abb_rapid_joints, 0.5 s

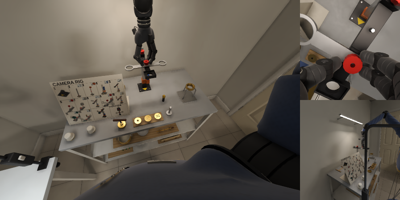R joints 146 20 -139 116 -48 37 -124, 675 -116 333, 0 0 -100, 50 -86 0, 30, tips 0 -26 176, 15 26 177, -15 27 178. Torso joints 631. Base. Camera 130 -21 660, 61 -13 -78, -22 -98 0
MoveAbsJ [146.0,20.3,-138.8,115.6,-47.6,36.8,-123.8], vmax, fine, tool0;
g_MoveTo 29.8;
Set_thumb [0.0,-26.1,175.5];
Set_index [15.2,25.9,177.5];
Set_middle [-15.2,26.5,178.1];
Set_torso [630.9];
Set_base [0.0,0.0,0.0];

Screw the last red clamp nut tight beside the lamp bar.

MoveAbsJ [148.4,17.8,-143.0,115.8,-42.3,38.3,-160.9], vmax, fine, tool0;
g_MoveTo 32.8;
Set_thumb [0.0,-28.7,176.8];
Set_index [15.2,26.7,177.5];
Set_middle [-15.2,26.7,178.0];
